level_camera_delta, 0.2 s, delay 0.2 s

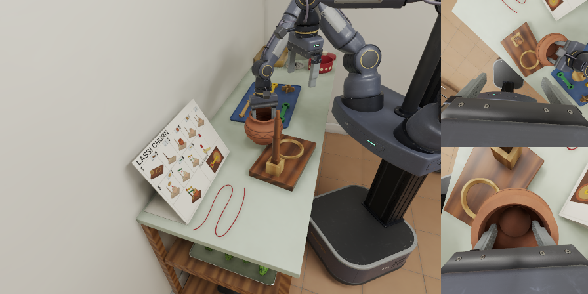R 133 632 933, 1 98 -21, -99 -1 -11, 69. L 221 352 762, 0 100 0, -31 0 95, 110. Base. Camera 781, -6 63 78, 100 9 0

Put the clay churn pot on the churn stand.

R584491453500491500507 L500500500 B500500500
